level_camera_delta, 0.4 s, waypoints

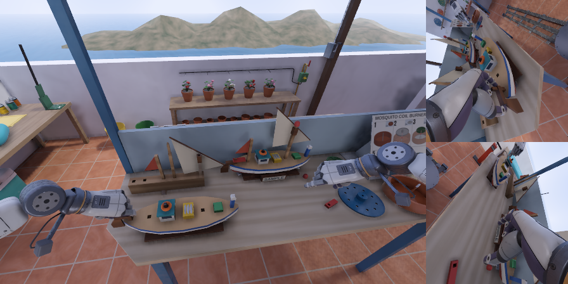R 391 501 388, 2 94 34, -100 1 4, 60, tips 15 -4 124, 15 98 125, 7 44 74, -10 40 66, -22 39 59. L -298 532 295, -8 94 32, -99 -3 -15, 32, tips 15 -15 125, 15 -81 125, 7 -43 74, -10 -40 66, -20 -35 60. Base. Camera 640, 0 61 79, 100 0 0

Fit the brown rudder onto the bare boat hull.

R499500500500500500501t500500500i500500500m500500500r500499499l501499499 L500505500500499500497t500498500i500501500m500500500r500500499l500500499 B500500500
